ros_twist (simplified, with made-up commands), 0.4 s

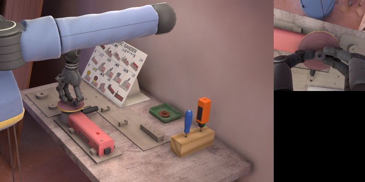R 507 21 103, -2 4 -100, 0 100 4, 19, tips 0 -23 158, 15 19 160, -15 19 160. Base. Camera -508 -1361 1026, 65 62 -45, 71 -71 5

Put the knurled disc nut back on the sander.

twist: {linear: {x: 0.000, y: 0.002, z: -0.003}, angular: {x: -0.01, y: -0.01, z: -1.54}}
gripper: {position: 0.004}
thumb: {thumb_x: 0.000, thumb_y: -0.007, thumb_z: 0.001}
index: {index_x: 0.000, index_y: 0.008, index_z: 0.004}
middle: {middle_x: 0.000, middle_y: 0.005, middle_z: 0.003}
cmd_vel: {linear: {x: 0.000, y: 0.000}, angular: {z: 0.000}}
